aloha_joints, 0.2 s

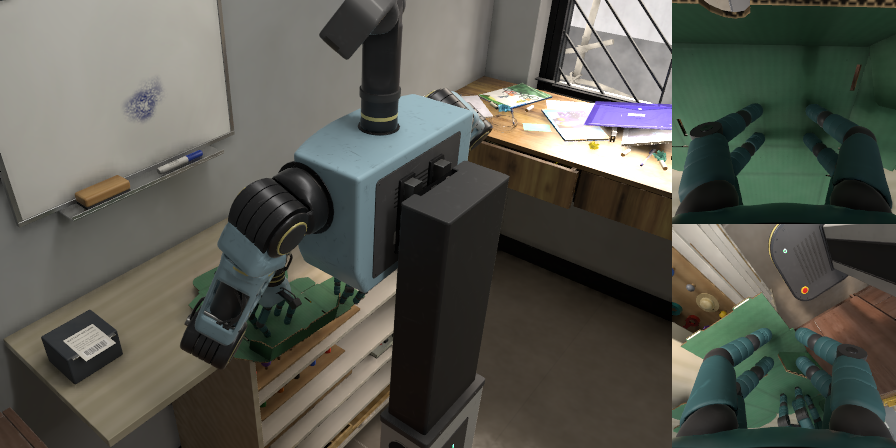R joints 30 65 -89 124 -139 46 102, 242 -157 877, 3 32 -95, -84 52 16, 24, tips 18 -20 131, 19 20 131, -19 22 131, -19 -20 131. L joints 18 18 -66 99 -159 88 151, 319 24 866, 7 0 -100, 8 100 0, 44, tips 19 30 131, 19 -30 131, -19 -30 131, -19 31 131. Torso joints 873. Base. Camera -519 763 1865, 55 -63 -55, -76 -65 0
[0.322, 0.314, -1.152, 1.728, -2.783, 1.544, 2.630, 0.39, 0.019, 0.030, 0.131, 0.019, -0.030, 0.131, -0.019, -0.030, 0.131, -0.019, 0.031, 0.131, 0.529, 1.134, -1.552, 2.161, -2.421, 0.800, 1.782, 0.21, 0.018, -0.020, 0.131, 0.019, 0.020, 0.131, -0.019, 0.022, 0.131, -0.019, -0.020, 0.131, 0.873, 0.000, 0.000, 0.000]

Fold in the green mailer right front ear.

[0.319, 0.311, -1.149, 1.693, -2.769, 1.516, 2.615, 0.40, 0.019, 0.031, 0.131, 0.019, -0.030, 0.131, -0.019, -0.033, 0.132, -0.019, 0.027, 0.131, 0.596, 1.067, -1.550, 2.134, -2.367, 0.856, 1.640, 0.21, 0.019, -0.020, 0.131, 0.019, 0.020, 0.131, -0.019, 0.020, 0.131, -0.019, -0.020, 0.131, 0.872, 0.000, 0.000, 0.000]
